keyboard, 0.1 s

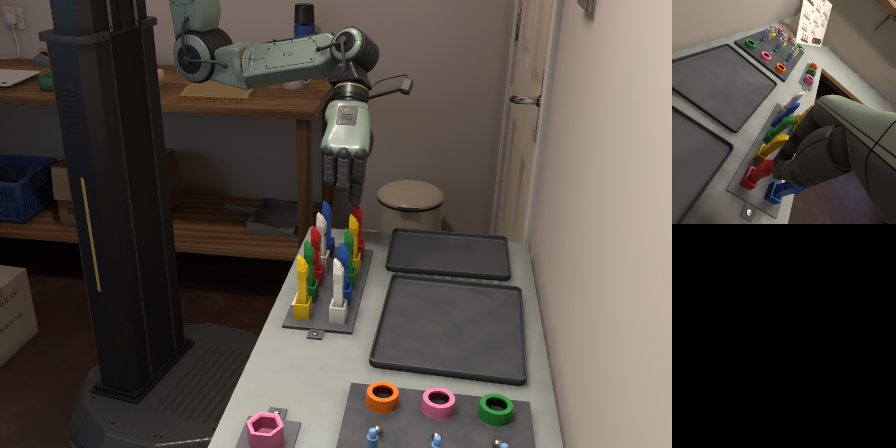R 36 492 1170, 0 100 -1, -16 0 -99, 0, tips 17 47 150, 23 60 150, 8 52 85, -13 49 76. Base. Camera 617, 0 42 91, 100 -1 0

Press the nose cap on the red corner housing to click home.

> r3
